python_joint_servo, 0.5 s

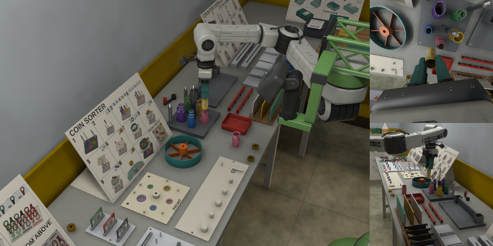R joints 54 96 -84 90 -84 97 14, 819 -63 192, -1 0 -100, 39 -92 0, 24. Torso joints 334. Base. Camera 275 1164 1098, 36 -70 -62, -89 -45 -1
arm.servo_j([0.950, 1.672, -1.461, 1.574, -1.462, 1.688, 0.237])
arm.gripper.move(0.024)
torso.move(0.334)
base.move(0.000, 0.000, 0.000)

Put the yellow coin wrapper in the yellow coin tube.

arm.servo_j([0.959, 1.648, -1.493, 1.325, -1.518, 1.673, -0.262])
arm.gripper.move(0.019)
